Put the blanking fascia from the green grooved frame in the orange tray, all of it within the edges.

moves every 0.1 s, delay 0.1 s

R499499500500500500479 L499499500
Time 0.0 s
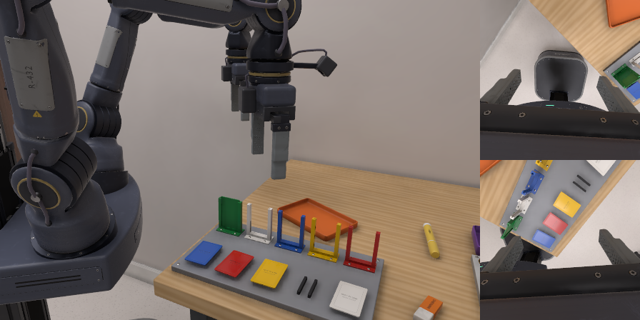C520 R512555384500600500521500402110e437484365 L501553473500600500521500402110e429484503

R497501504500502500500
R495503509500504500460
R491506517500508500460 L499500501
R487511526500513500460
R484514532500516499465
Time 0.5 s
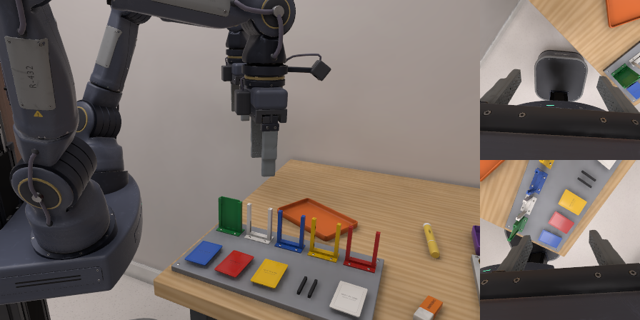C520 R509557389499600500512500401075e436484366 L501553473500600500521500402110e429484503

R483516533500516500460
R484517532500516500460
R484519532500517500474
R484521532500517500500
R485523530501517500500
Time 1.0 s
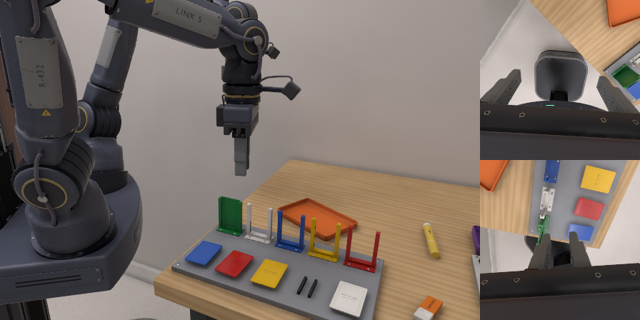C520 R501567406500600499481499402026e437484367 L501553473500600500521500402110e429484503

R487525526501516500500
R490524520500514500500
R492520514500511500500
R495513508500508500500
R498506504
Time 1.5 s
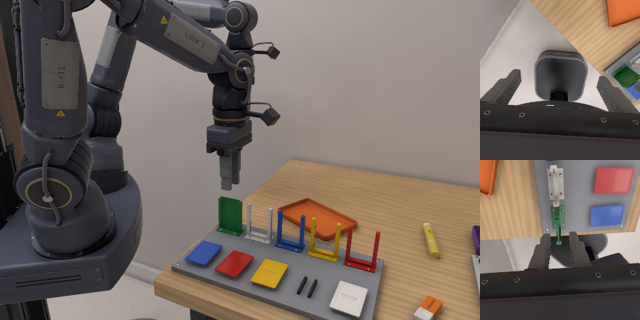C520 R496579417499600499457499410026e444484370 L501554473500600500521500402110e429484503

hold
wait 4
R498499500
hold
hold
R499501500
